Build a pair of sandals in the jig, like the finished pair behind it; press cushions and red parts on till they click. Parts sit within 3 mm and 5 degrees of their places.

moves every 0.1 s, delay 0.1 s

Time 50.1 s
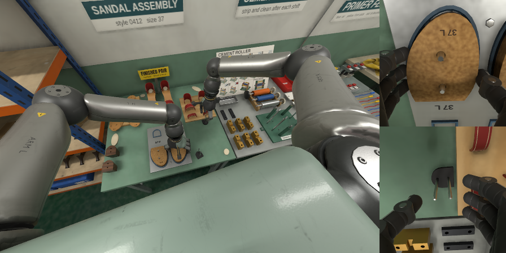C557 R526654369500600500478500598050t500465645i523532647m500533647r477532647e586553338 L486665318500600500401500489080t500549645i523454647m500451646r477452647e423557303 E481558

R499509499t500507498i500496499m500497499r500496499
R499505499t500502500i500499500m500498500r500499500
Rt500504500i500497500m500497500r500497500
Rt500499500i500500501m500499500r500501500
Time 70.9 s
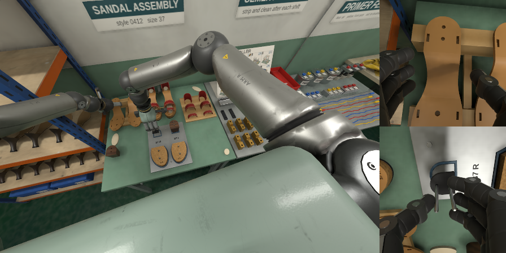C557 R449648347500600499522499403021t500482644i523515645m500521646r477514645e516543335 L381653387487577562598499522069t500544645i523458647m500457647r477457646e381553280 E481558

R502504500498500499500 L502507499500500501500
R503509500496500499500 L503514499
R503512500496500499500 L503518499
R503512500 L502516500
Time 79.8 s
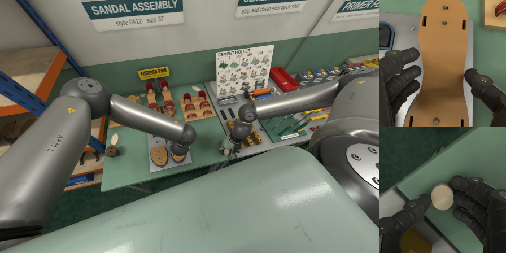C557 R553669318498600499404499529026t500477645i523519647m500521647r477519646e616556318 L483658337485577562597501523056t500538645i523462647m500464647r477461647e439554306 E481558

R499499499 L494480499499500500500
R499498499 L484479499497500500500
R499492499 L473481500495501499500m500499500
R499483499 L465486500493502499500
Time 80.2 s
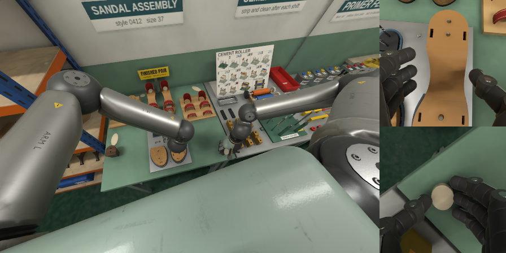C557 R553669318498600499404498529026t500478645i523518646m500521647r477518647e616556318 L480651337485578560597501523065t500543645i523459647m500460647r477459647e434548306 E481558

R498476499 L458490500491502499500
R498474499 L456494499491502499500
R490474503500499500500 L453497500490502499500
R476475510500496500500 L453501500490502499500
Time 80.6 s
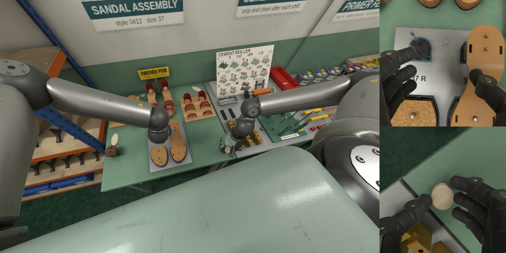C557 R553661318498600499404498529026t500478645i523518646m500521647r477518647e619553316 L463646337487585551598503520065t500543645i523459647m500459647r477459647e413540301 E481558

R463477517500493500500 L452502501490502499500
R454480521500491500500e457488537 L451504500490502499500
R450482522500491500500 L452504500490502498500e467495476
R450483521500490500500 L453505499490503498500e472495477
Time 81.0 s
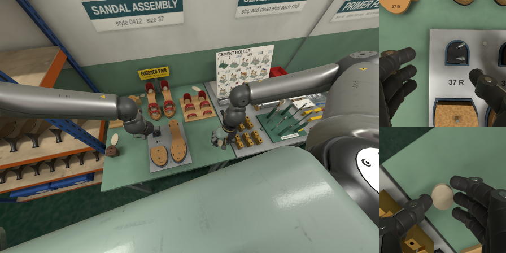C557 R539651325497600499402498520026t500478645i523518646m500521647r477518647e607549327 L443647338489592538599504517066t500543645i523459647m500459647r477459647e393537290 E481558

R451485521500490500500 L454505500491503499500e476499479
R450486522500490500500 L454506500491502499500e476511479
R450487522500491500500 L454508499490502498500e481513483
R449489522501491501500 L453510499490503498500e484513484
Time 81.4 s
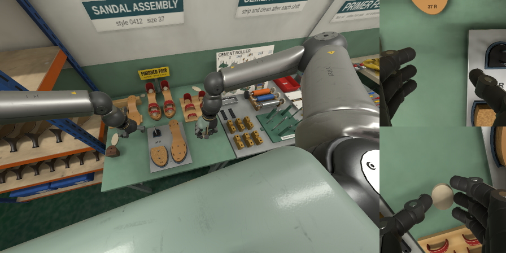C557 R518645334498600498400498505026t500478645i523518646m500521647r477518647e586544339 L424650338493597525599504512066t500543645i523459647m500459647r477459647e382538281 E481558

R449490522501490501500 L453510500491503498500e490515490
R450491522500490501500e446486507 L455510500491502499500e496512496
R451492522500490501500e448486504 L459511500491502499500
R452495523501490501500e449495501 L461513499492502499500
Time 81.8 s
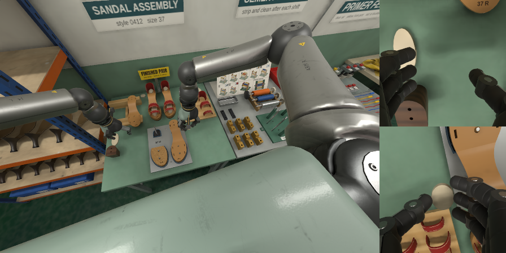C557 R496641344498600498400498491026t500478645i523518646m500521647r477518647e565540344 L404655339496599511600503508066t500543645i523459647m500459647r477459647e377543275 E481558

R459499519501492500500e455501499 L468512500493502499500
R470505513501494500500e465504498 L477512500495501499500
R483507507 L487509499497501500500
R495503502500499501500 L496504499
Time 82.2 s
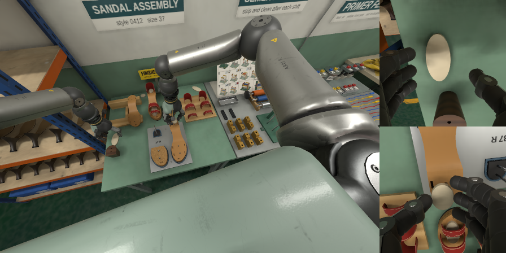C557 R478640352499600498402498479026t500478645i523518646m500521647r477518647e547539344 L390661339499600500600501505066t500543645i523459647m500459647r477459647e379546277 E481558

hold
L502498499
hold
hold
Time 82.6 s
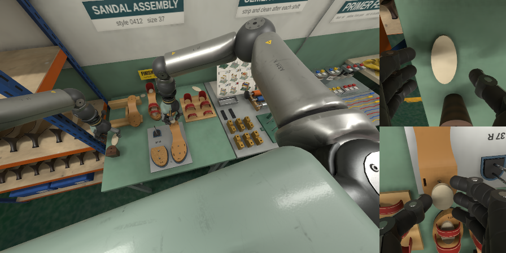C557 R476641353498600498403498478026t500478645i523518646m500521647r477518647e545539344 L388663339499600499600501504066t500543645i523459647m500459647r477459647e379547278 E481558

hold
R502500500
R502500500 L502499500
hold
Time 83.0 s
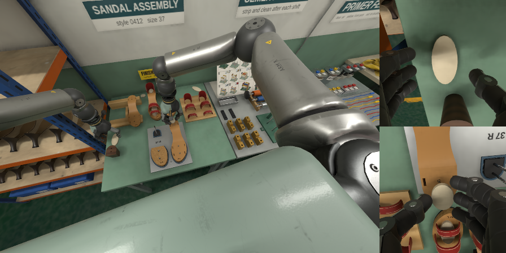C557 R477641353498600498403498478026t500478645i523518646m500521647r477518647e545539343 L388663339499600499600502504066t500543645i523459647m500459647r477459647e380547278 E481558

hold
hold
R502503499 L501502498500497500500t500498500i500502500m500502500r500502500
R503508499 L502504498501494500500t500495500i500505500m500505500r500505500
